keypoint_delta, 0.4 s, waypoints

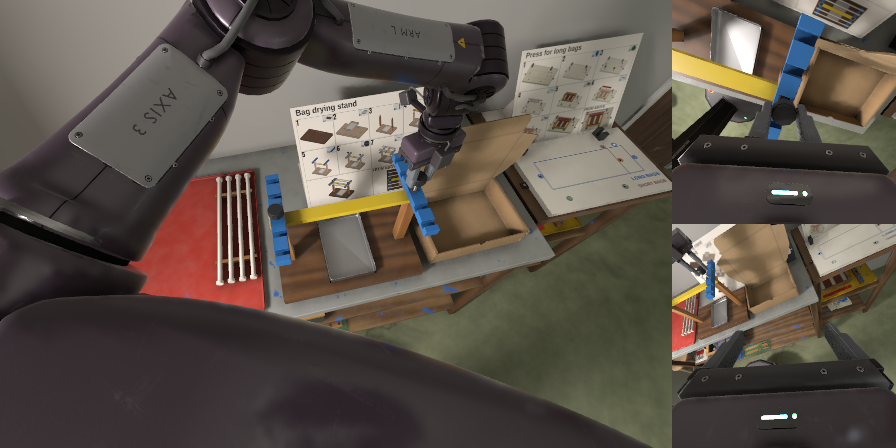R 576 402 32, -21 64 74, 96 26 5, 110. L 175 515 407, 0 100 -1, 90 1 44, 32. Base. Head 17 60. Camera 806, 0 87 50, 100 0 0

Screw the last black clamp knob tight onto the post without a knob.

R500500500500500500500500500 L500510500471500486528501514 B500500500 E500500
